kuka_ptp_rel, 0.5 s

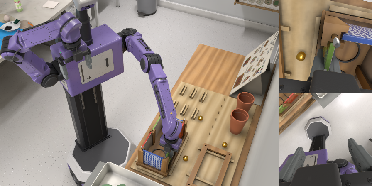R joints 170 28 50 75 41 -159 107, 374 -200 600, 0 0 -100, 0 -100 0, 94. L joints 105 -11 16 42 7 -76 -20, 647 79 96, 0 0 -100, -89 -46 0, 11. Torso joints 761. Base. Camera 1305 -550 1454, -57 40 -72, 58 81 -1

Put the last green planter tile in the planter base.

R: PTP_REL {A1 -0.02, A2 -0.05, A3 -0.01, A4 -0.06, A5 0.03, A6 -0.02, A7 0.00}
L: PTP_REL {A1 0.13, A2 0.05, A3 0.04, A4 0.29, A5 -0.03, A6 0.21, A7 -0.11}
L: GRIP(36.8)
